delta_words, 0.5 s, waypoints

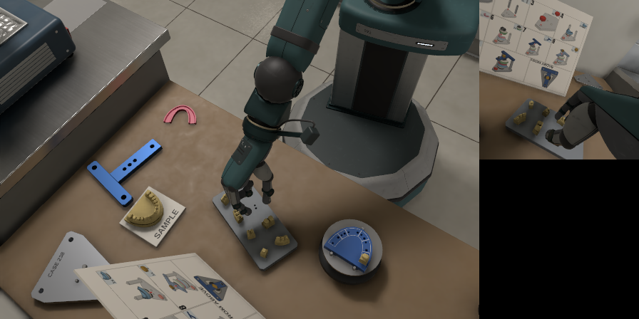R -37 737 351, 20 94 -27, -86 4 -50, 13, tips 15 27 124, 15 66 125, 6 44 75. Camera 797, -8 85 52, 100 9 0

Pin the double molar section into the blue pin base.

R right 9 near 5 tipright 1t500500500i500500500m500500499
